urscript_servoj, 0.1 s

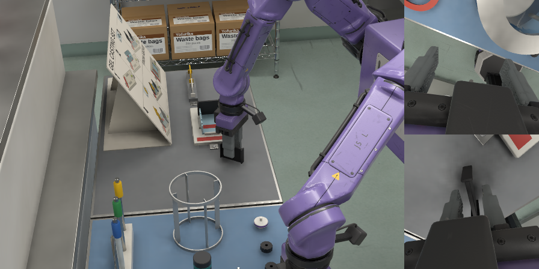R joints 139 -8 -17 124 53 -27 1, 391 -327 38, 0 0 -100, -73 -68 0, 32. L joints 147 -2 -24 91 36 -71 -9, 522 387 225, 0 0 -100, 0 -100 0, 94. Torso joints 692. Base. Camera 851 1001 1046, -23 -79 -56, -95 30 -4
servoj([2.4203, -0.1318, -0.3049, 2.1725, 0.9313, -0.4748, 0.0195]) # right
rq_move(168) # right
servoj([2.5697, -0.0275, -0.4240, 1.5889, 0.6259, -1.2328, -0.1545]) # left
rq_move(0) # left
set_torso([0.692])
set_base([0.000, 0.000, 0.0000])

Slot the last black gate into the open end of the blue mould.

servoj([2.4181, -0.1316, -0.3053, 2.1704, 0.9308, -0.4768, 0.0212]) # right
rq_move(255) # right
servoj([2.5685, -0.0278, -0.4237, 1.5875, 0.6260, -1.2335, -0.1535]) # left
set_base([0.000, 0.000, -0.0001])
